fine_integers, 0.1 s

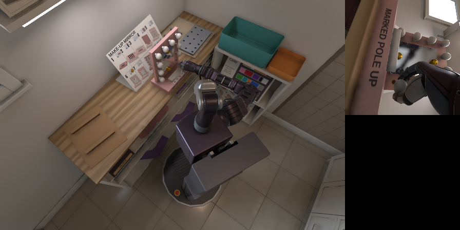R 587 -231 880, 92 -7 -38, 24 89 40, 27, tips 13 18 105, 20 57 105, 6 58 105, -8 35 47, -18 35 43. Base. Camera -130 191 1817, 40 -17 -90, -46 -89 -4
58737,-23097,88003,5129,19059,2386,2719,1286,1805,10450,2007,5731,10548,571,5837,10502,-801,3531,4728,-1820,3466,4288,0,0,0

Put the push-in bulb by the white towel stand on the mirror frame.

59006,-23281,87713,3727,18993,3772,1278,1391,3213,10146,1888,4902,10341,549,5198,10311,-807,3544,4712,-1794,3469,4283,-9,-7,2
